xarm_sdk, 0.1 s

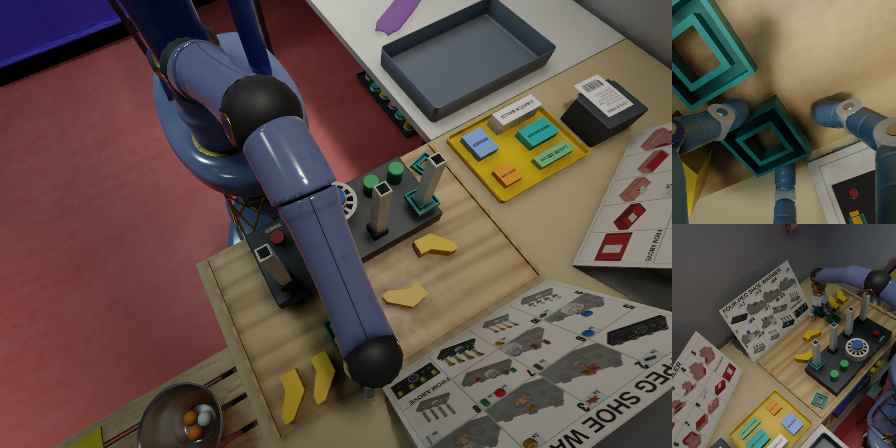R 658 40 24, 0 0 -100, 86 51 0, 57, tips 0 -38 146, 29 17 146, -32 20 146. Base. Camera 660 16 726, -37 14 -92, 48 88 -6
arm.set_servo_cartesian([658.4, 39.8, 24.4, -180.0, -0.2, 120.7])
arm.set_gripper_position(342)
arm.move_thumb(0.0, -38.3, 146.1)
arm.move_index(29.1, 17.0, 145.5)
arm.move_middle(-32.1, 19.9, 146.2)
base.move(0.0, 0.0, 0.0)

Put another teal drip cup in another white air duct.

arm.set_servo_cartesian([658.3, 39.8, 24.4, -180.0, -0.2, 120.7])
arm.set_gripper_position(215)
arm.move_thumb(0.0, -28.3, 144.2)
arm.move_index(20.9, 12.3, 143.0)
arm.move_middle(-22.0, 11.5, 143.3)
base.move(0.1, 0.0, 0.0)
